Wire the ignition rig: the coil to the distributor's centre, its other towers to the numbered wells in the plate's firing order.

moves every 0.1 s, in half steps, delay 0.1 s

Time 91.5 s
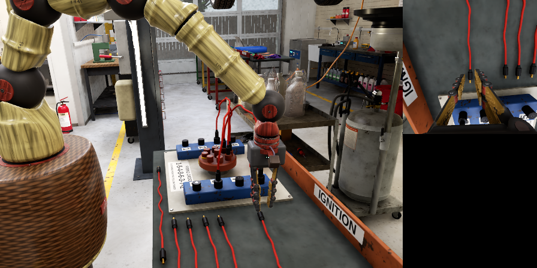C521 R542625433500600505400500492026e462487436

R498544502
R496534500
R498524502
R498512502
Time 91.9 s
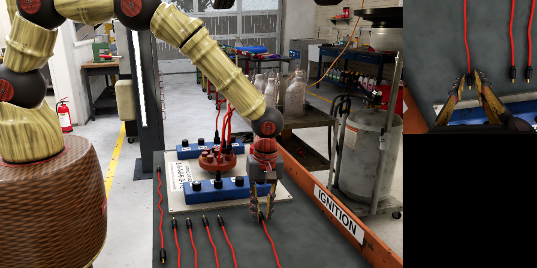C521 R541636433499600505400500496026e465494436

hold
R498500500
R498500500500500500474
hold
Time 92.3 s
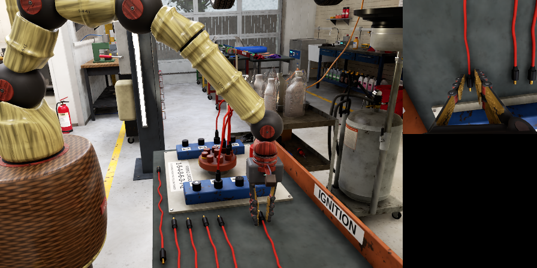C521 R541637434500600505400500496026e465495436

hold
hold
hold
hold
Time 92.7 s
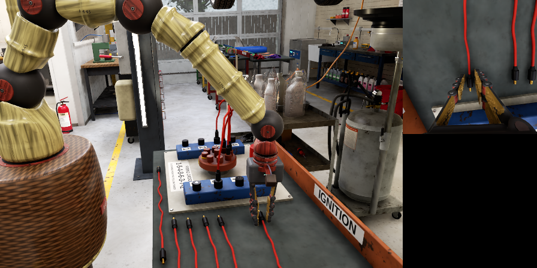C521 R541637434499600505400500496025e465495436

hold
hold
hold
hold
